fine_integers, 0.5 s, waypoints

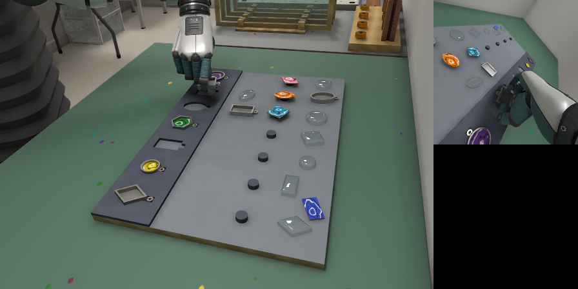R 506 -268 38, 0 0 -100, -26 -97 0, 20, tips 17 23 107, 17 70 108, 6 45 65, -10 42 57, -22 41 52. Base. Camera 414 -938 380, 12 80 -59, 98 -20 -8
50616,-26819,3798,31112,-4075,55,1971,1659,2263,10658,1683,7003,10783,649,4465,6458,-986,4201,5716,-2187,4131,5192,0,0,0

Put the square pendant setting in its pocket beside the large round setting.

50508,-24353,3155,30358,-7911,42,436,1652,2529,10509,1693,6634,10610,650,4473,6459,-994,4217,5705,-2154,4134,5180,-8,3,1
